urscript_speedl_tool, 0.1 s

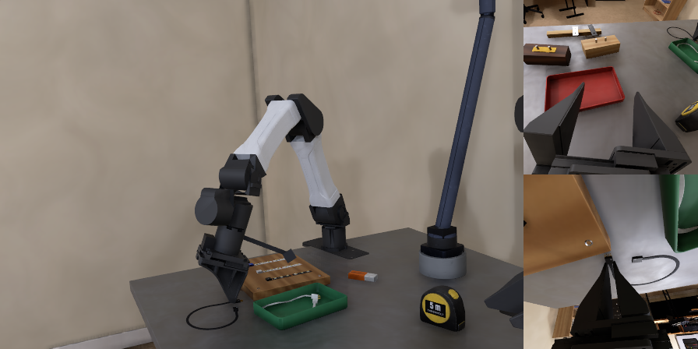R -88 426 1052, -35 93 -9, 24 0 -97, 9. L 311 326 696, -90 44 -5, -1 9 100, 75. Camera 1280, -1 17 99, 100 7 0

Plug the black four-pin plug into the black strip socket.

speedl(in_tool([0.000, 0.000, 0.000, 0.00, 0.00, -0.05]), a=5) # right
rq_move(255) # right
speedl(in_tool([0.000, 0.000, 0.000, 0.00, 0.00, 0.00]), a=5) # left
rq_move(0) # left
